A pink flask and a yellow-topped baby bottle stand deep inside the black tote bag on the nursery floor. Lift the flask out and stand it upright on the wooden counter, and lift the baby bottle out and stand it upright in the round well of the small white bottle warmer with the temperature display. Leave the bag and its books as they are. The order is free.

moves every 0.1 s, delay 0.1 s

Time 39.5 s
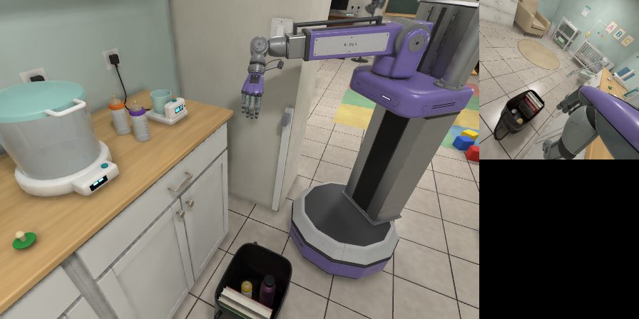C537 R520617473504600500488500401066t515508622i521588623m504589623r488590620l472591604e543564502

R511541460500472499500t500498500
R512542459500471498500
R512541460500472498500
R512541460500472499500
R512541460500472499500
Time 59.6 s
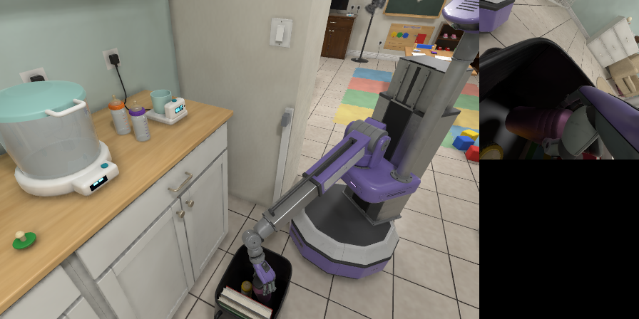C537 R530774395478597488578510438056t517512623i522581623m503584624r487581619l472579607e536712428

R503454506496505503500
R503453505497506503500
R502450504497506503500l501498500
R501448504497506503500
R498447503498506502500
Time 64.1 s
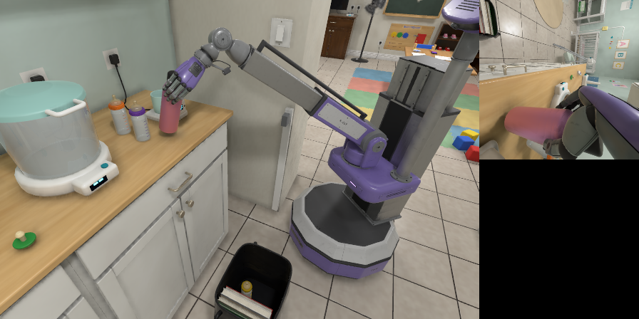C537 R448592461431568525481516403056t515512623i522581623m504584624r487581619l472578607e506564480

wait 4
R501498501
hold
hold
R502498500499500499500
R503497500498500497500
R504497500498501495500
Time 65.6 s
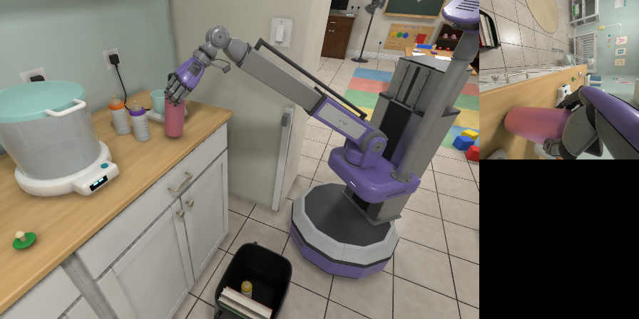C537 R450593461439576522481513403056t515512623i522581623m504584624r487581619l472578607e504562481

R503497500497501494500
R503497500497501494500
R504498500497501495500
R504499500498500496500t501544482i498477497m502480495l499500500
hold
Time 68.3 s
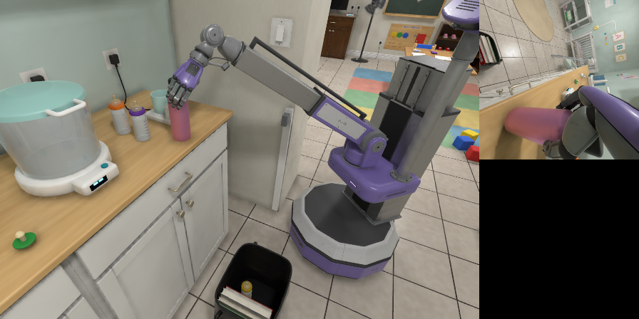C537 R452595460451585518481510402061t514509623i521583623m504587624r487583620l472580607e500561482

Rt500499499i500503500m500503500r500503500l500504499
Rt500495499i500507500m500506500r500506500l501506498
Rt501491499i500509499m500509500r500509500l500510497
Rt501490499i500510498m500510499r500511500l501513495
Rt500491500i500510498m500511500r500511500l500511496
Rt500493500i500509497m500510499r501510500l500510496
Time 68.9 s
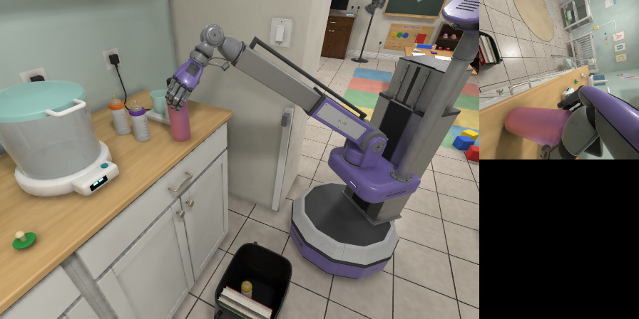C537 R452596460451585518481510402078t515501622i521592622m504595623r487592620l472590604e500561482

Rm500505500l500505498
Rt500498500i500502500r500502500l500502499
Ri500499500m500498500r500499500
hold
Rm500497500
hold
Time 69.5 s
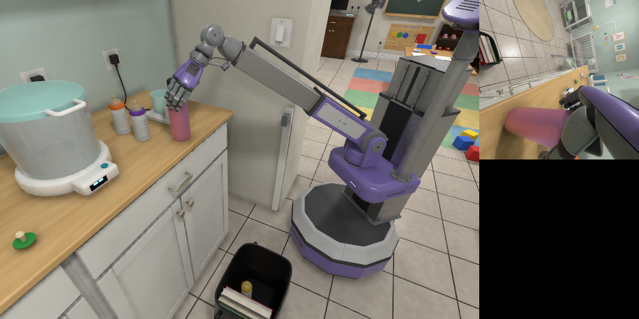C537 R452596460450585518481510402091t515495622i521599620m504602623r488601620l472599600e500561482

hold
R505492499t500503500i500501500m500497500r500498500l500498501
R510483497t500507500i500498501m500494500r500494500l500495502
R517472495t500510500i500495502m500491500r500491500l500493503
R523466492500502500500t500505500i500491502m500495500r500491500l500493503
R530466483499509498500t500504500i500495501m500495500r500497500l500496502
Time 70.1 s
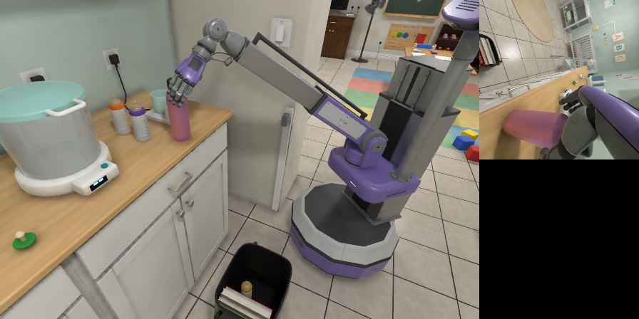C537 R455589459450585518481510402081t515501622i521598621m504596623r488595620l472594602e503556481

R535473476499518497500t500503500i500496501m500496500r500498500l500501500
R536485471499524496500i500497501l500499500
R534497470499527496500t500503500i500494501m500499500
R532506469498528496500t501512500i500490501m500497500
R531510468498528496500t500499500i500499500m500499500l500501500
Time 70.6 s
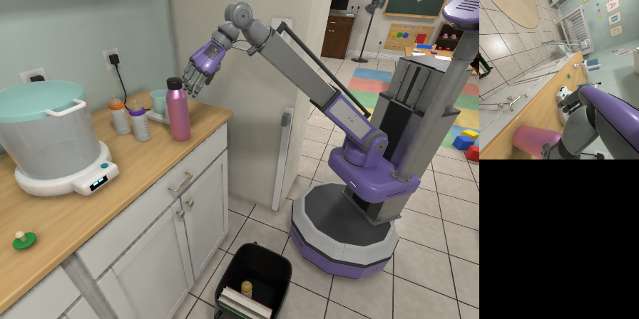C537 R474580445465588532447510416067t515507622i521588623m504590623r488590620l472590604e524547458

R532518467497528496500t500498500l500501500
R532527466496527496500m500501500
R530538468496524496500i500502500l500499500
R528549469496522496500t500499500
R523555473496519497500
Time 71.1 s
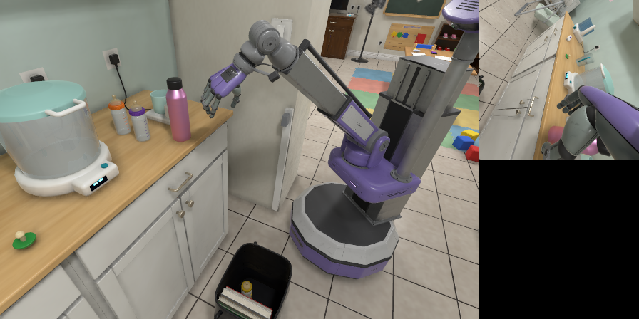C537 R491595428489592538414511450067t515507622i521589623m504589623r488590620l472590604e537561435

R519558477495517497500
R516561480495518497500
R514562481494522498500
R512561482494525498500
R510559484494527499500
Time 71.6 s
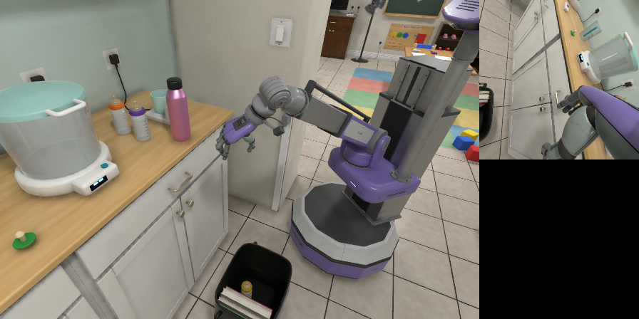C537 R500623417504595531403511479068t515506622i521589623m504589623r488590620l472590604e542583424

R509560485493527500500
R509561486493527500500
R509562486494526500500
R508564487494525501500
R507565488494524502500
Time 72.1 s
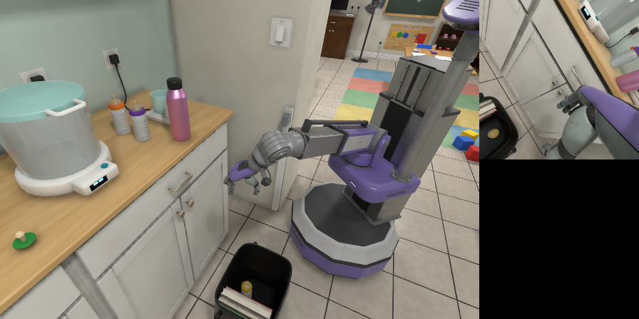C537 R506657408517597515404513525068t515506622i521589623m504589623r488590620l472590604e543611412

R507565489494524502500
R507564490494524503500
R507565491494525503500
R507565491495526504500
R507565490495526504500
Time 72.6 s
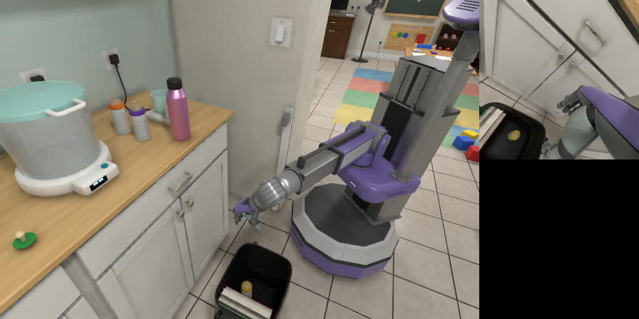C537 R510695400514599495427514567068t515506622i521589623m504589623r488590620l472590604e544647403

R507566489496526504500
R507565490496526504500
R507565491497525505500
R506565494498524505500
R505564501498521504500
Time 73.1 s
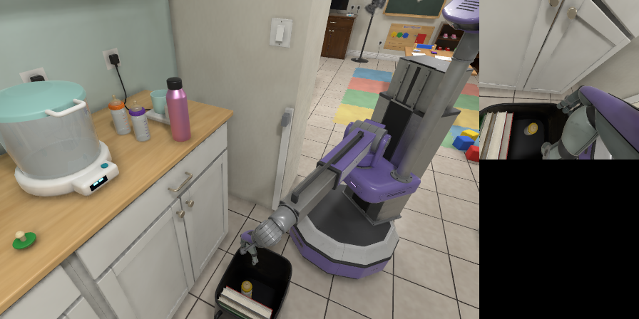C537 R513731395501599485464514592068t515506622i521589623m504589623r488590620l472590604e543678395

R504561508498519504500
R502556514498516505500
R502554518499514505500
R501550520499512504500
R501546520499511504500
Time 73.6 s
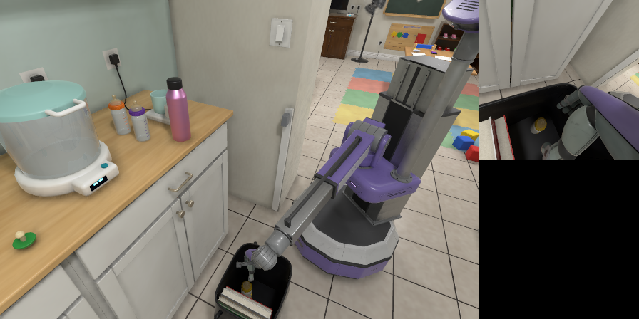C537 R514760399489598484491515598068t515506622i521589623m504589623r488590620l472590604e543700397

R500543520499509504500
R500542519500508503500
R500540517500506502500
R500538514500505502500
R500535509500503502500
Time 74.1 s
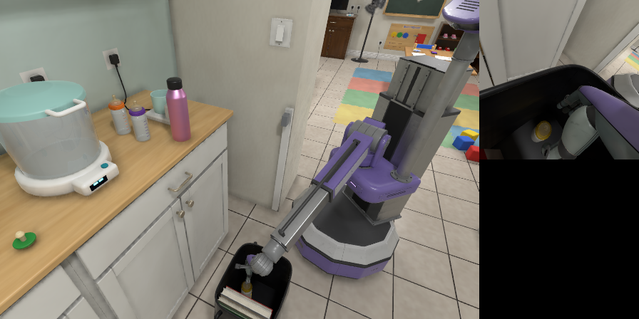C537 R514786410480597486506516599068t515506622i521589623m504589623r488590620l472590604e542725405

R500531504
R500524501
R500516501
hold
R501501500
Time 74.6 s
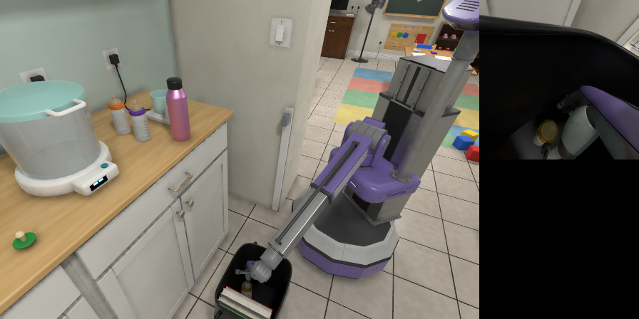C537 R513799411478597486508516598068t515506622i521589623m504589623r488590620l472590604e542735406

R501499500
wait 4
R499499500
hold
hold
hold
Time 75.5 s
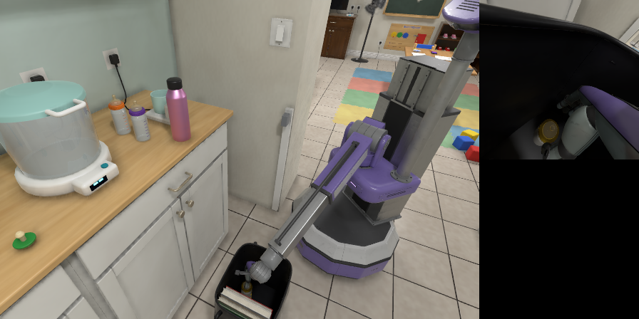C537 R513800411479597486508516598068t515506622i521589623m504589623r488590620l472590604e542735405

R499506500
R499514500
R498521500
R498525500
R499526500
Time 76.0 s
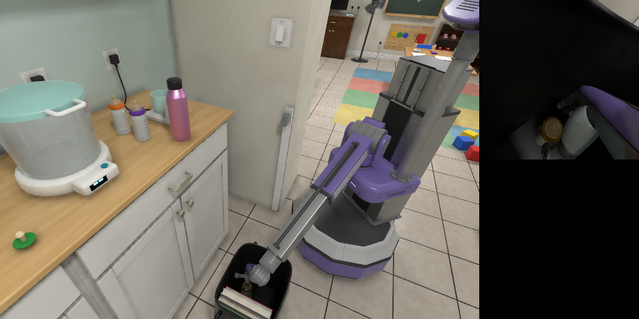C537 R512808411479597486508516598068t515506622i521589623m504589623r488590620l472590604e541743405

R500524501
R500518501
R500512500
R501506500
hold
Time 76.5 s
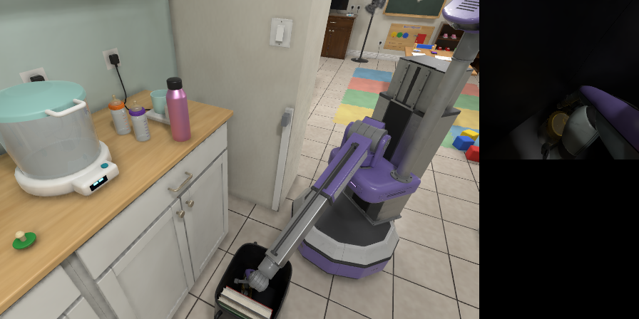C537 R512817411478597486508516598068t515506622i521589623m504589623r488590620l472590604e540751405

R500499500
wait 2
Rt500504500i500497500m500497500r500498500l500504499
Rt500507500i500493500m500493500r500495500l500501500
Rt500510500i500491500m500490500r500491500l500497501
Rt500510500i500490500m500489500r500490500l500493503
Ri500489500m500489500r500490500l500492503
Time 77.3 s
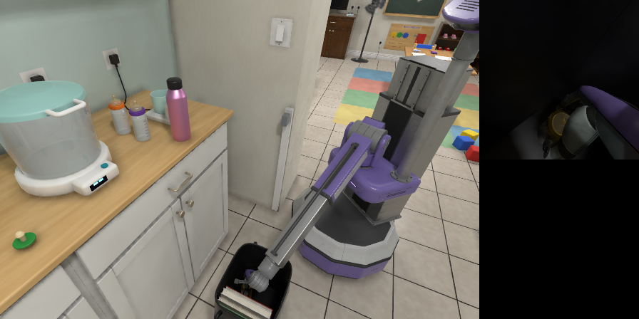C537 R512817411479597486508516598053t515514622i521581623m504582623r488584620l472590604e540751405

Rt500502500i500489500m500502500r500490500l500493502
Rt500492500i500488500r500489500l501493502
Rt501512497i499493499m501494498r500494500l501491502
Rt503533490i499486497m501486497l500491501
Rt505549480i499482494m501482495
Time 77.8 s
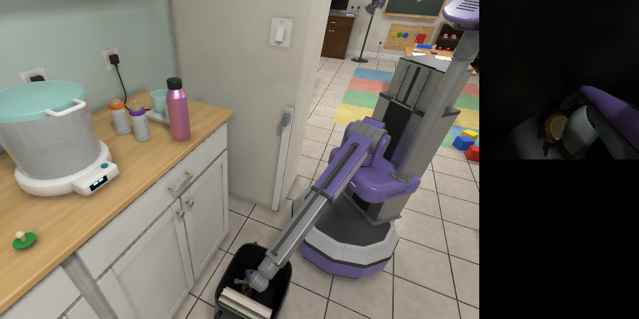C537 R512817411479597486508516598049t515511622i521570624m504580623r488570620l473579607e540751405

Rt504543483i499479494m500486496r500498499
Rt503543482i499473493m500480495r501489497l500497500
Rt502541482i499471492m500478494l500495500
Rt501538484i500473493m501479495r501490498
Rt499532488i500480495m501484496r501493498
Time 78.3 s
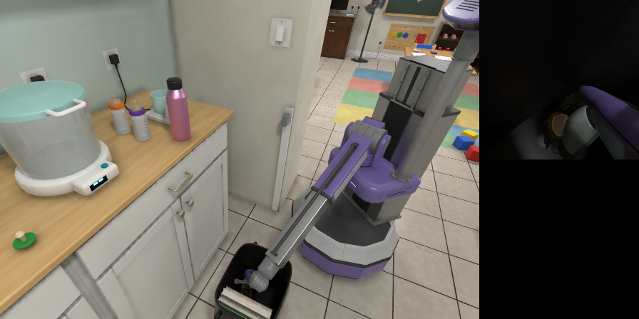C537 R512817411479597486508516598041t518518622i521572623m503577623r487570619l472569608e540751405

Rt499532489i499482496m501485497r501494499
R500497500t498532489i498483496
R500494500e500495501
R500491500
R500487501t499534488i499481496m501484496r501492498e500488501
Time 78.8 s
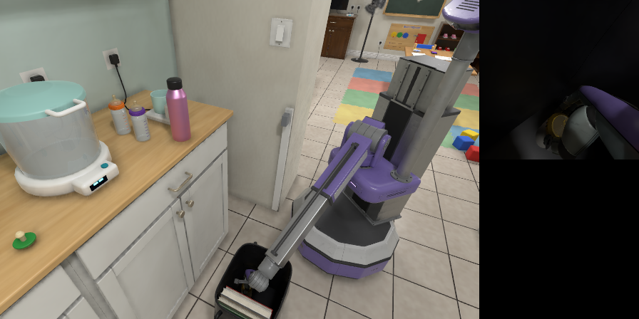C537 R512816411479597486508516598042t517517622i521571623m503577624r487570620l472568607e540749405

R500483501t499533489i499482496e500484500
R500479500t499536487i499480495m501483495e500480500
R500478500t500540484i499477494m501482495e500479500
R500475500t501544481i499475493m501480494r501491498e500476500
R500473501e500474500
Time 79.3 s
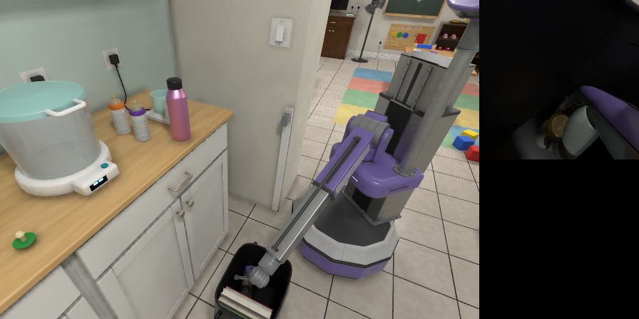C537 R512806411478597486508516598041t516517622i521571623m503576624r487570620l472568607e540739405

R500471500e500473500
R500473500t501544481e500475500
R501479500e500480500
R501483501e501484500
R500483500e500484500
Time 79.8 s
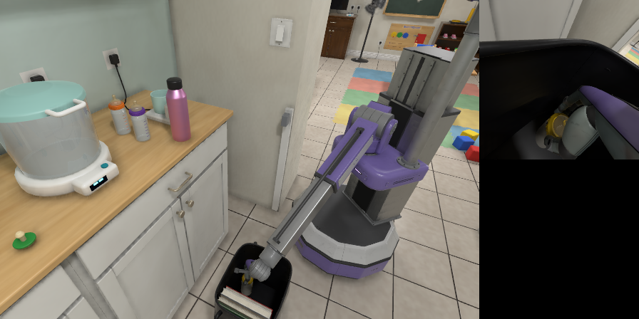C537 R512795411479597486508516598041t516517622i521571623m503576624r487570620l472568607e540729405

R500479500e500480499
R500477500e500478500
R500476501e499477501
R500476501e500477500
R501477500t500544481r502490497e500478500
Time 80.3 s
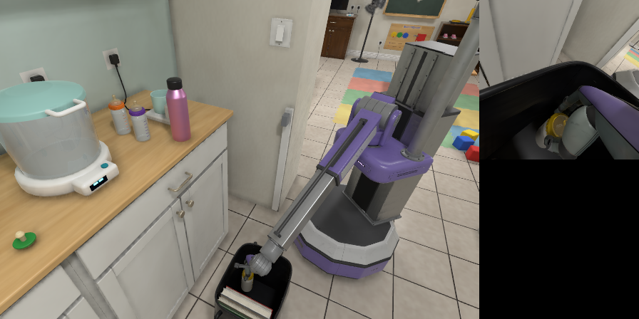C537 R512784411479597486508516598041t516517622i521571623m503576624r487570620l472568607e540717405

R501478500e500479500
R500479500e500480500
R500476501e500477500
R500476501e500477500
R500477501e500478500
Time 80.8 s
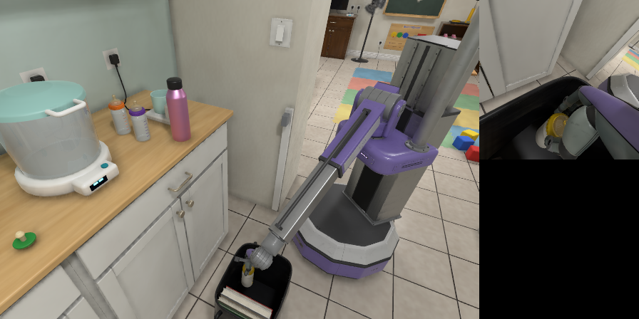C537 R512772411478597486508516598041t515517622i521570623m503576624r487570620l472568607e540705405

R500477500e500478500
R500475500e500476500
R501474500e500475500
R501474501e501475500
R500474501e500475500
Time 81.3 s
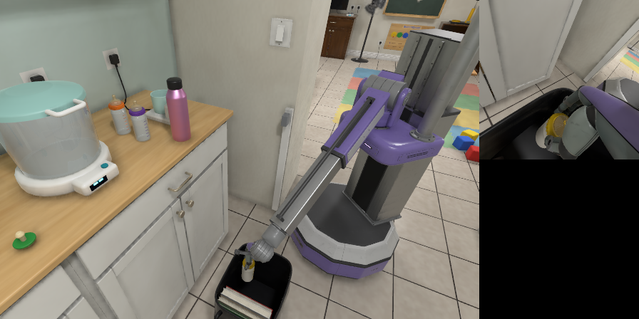C537 R512760411479597486508516598041t515517622i521570623m503576624r487570620l472568607e540693405

R500474501e500475500
R500474500e500476500
R500478500e500479499
R500479500e500481500
R500479501e500480500
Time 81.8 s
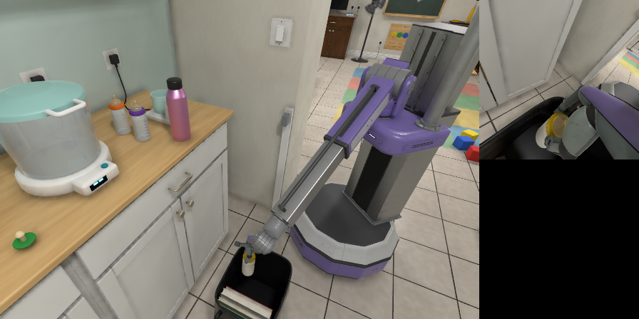C537 R512749411478597486508516598041t515517622i521570623m503576624r487570620l472568607e540683405

R501478501t499544481m501480493r502491498e501480501
R501478501e501479500
R500476500e500477500
R500476500e499477500
R500475501e500476500
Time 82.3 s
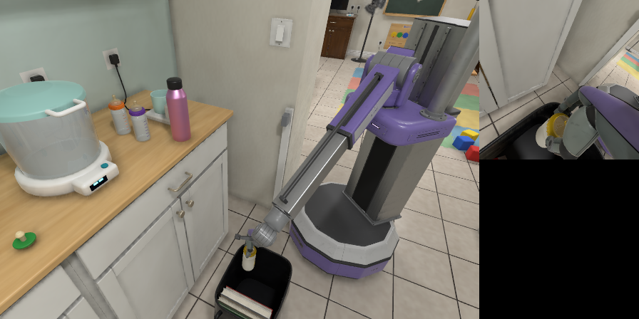C537 R512737411478597486508516598041t513517622i521570623m504577624r487572620l472568607e540670405

R501475501e501477501
R500474501t503544481m501479493r501489497e500475500
R500475500e500476500
R500476501e500477500
R501478501e501479500
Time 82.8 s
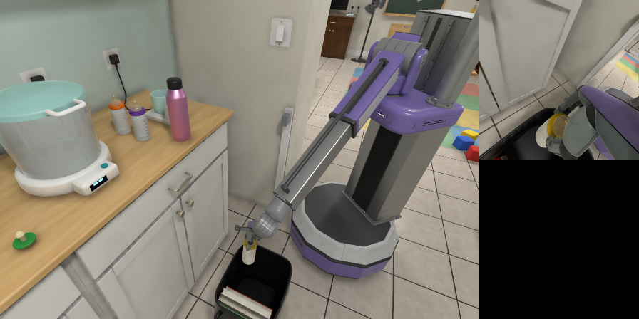C537 R512725411478597486508516598041t513517622i521570623m504577624r487571620l472568607e540658405

R501482501e500482500
R500485500
R500488500e499489500
R500491501
Rt504544482
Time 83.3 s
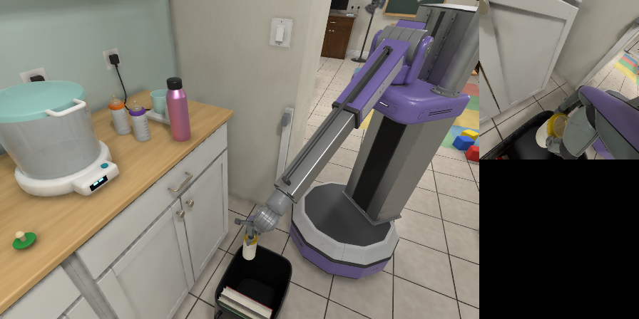C537 R512718411479597486508516598041t513517622i521570623m504577624r487571620l472568607e540651405

hold
hold
hold
R501494500e501496500
R501489500e501491500
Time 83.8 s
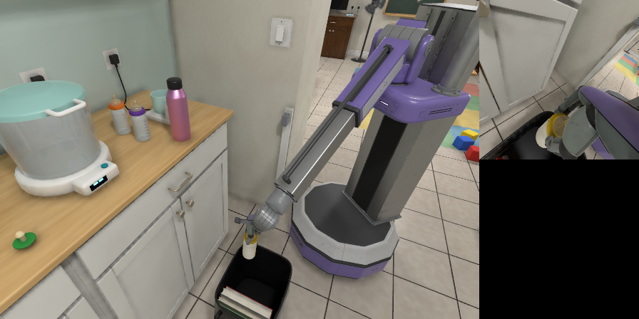C537 R512717411478597486508516598041t514517622i521570623m504576623r487571620l472568607e540651405

R500487501e500488499
R500491501
Re500496499
hold
hold
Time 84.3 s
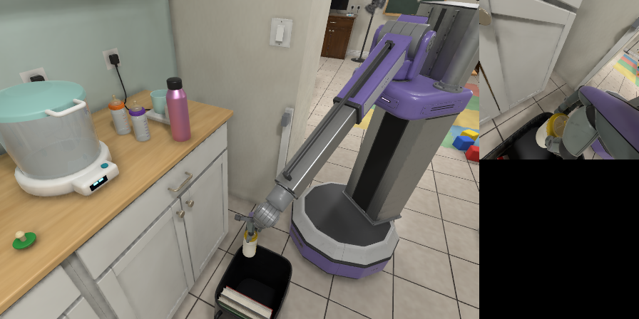C537 R512714411478597486508516598041t514517622i521570623m504576623r487571620l472568607e540648405

hold
R501490501
R500481501
R500469502
R499459504500498500500
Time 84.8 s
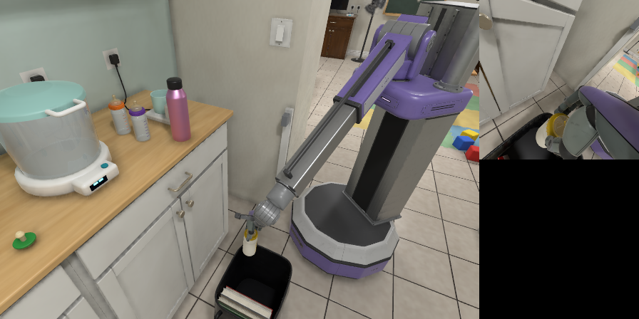C537 R512709411479597486508516598041t514517622i521570623m504576623r487571620l472568607e540642405

R497447508500495500500
R495440513500493500500
R492437518501491500500
R490436521501489501500t504544481m501479492r502491498
R489438523500489501500
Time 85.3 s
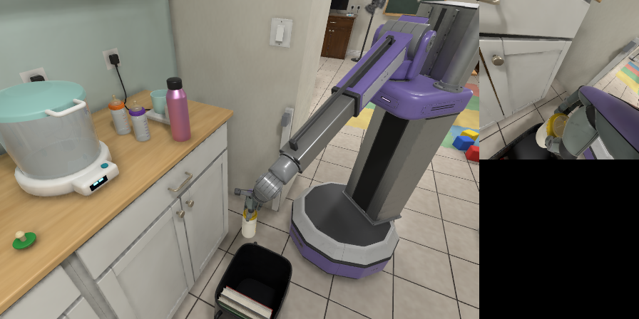C537 R509680417480597484496515599041t514517622i521570623m504576623r487571620l472568607e542614414

R488439526500490501500
R486441528501490501500
R485441530501490501500
R484442532500490500500
R484443533500490500500
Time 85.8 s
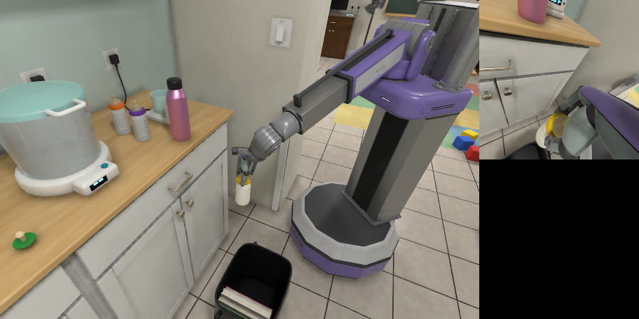C537 R502649431483597481477515596041t516517622i521570623m504576623r488570620l472568607e540588430

R482443534500490501500
R482444534501490501500
R481445534501490501500
R480446534500490501500
R478446536500490501500
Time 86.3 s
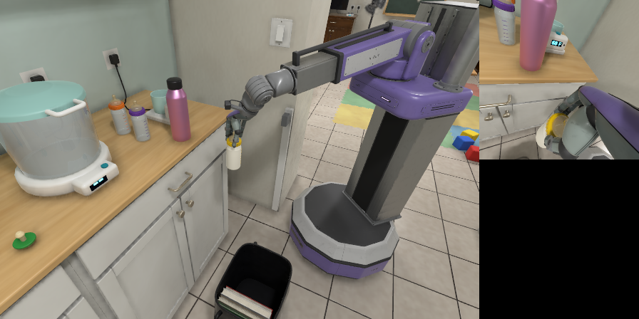C537 R493620448487597479460514590041t516517622i521570623m504576623r488570620l472568607e536563449

R477447536500490501500
R475449536500490501500
R473450536500490501500
R470452537500490501500
R467453537501490502500
